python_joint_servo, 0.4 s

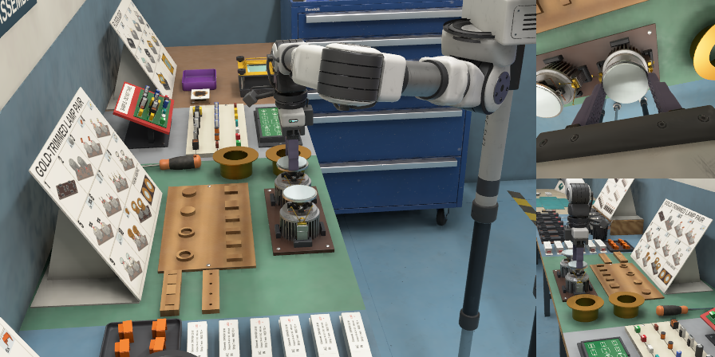R joints -41 106 93 131 79 78 94, 565 -153 113, -1 0 -100, -5 -100 0, 62. Torso joints 590. Base. Camera 766 1242 741, -10 -90 -43, -99 12 -2
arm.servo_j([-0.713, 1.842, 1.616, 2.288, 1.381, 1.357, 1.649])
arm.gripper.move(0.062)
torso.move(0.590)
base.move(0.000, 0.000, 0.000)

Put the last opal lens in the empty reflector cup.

arm.servo_j([-0.712, 1.839, 1.623, 2.290, 1.390, 1.352, 1.646])
arm.gripper.move(0.056)
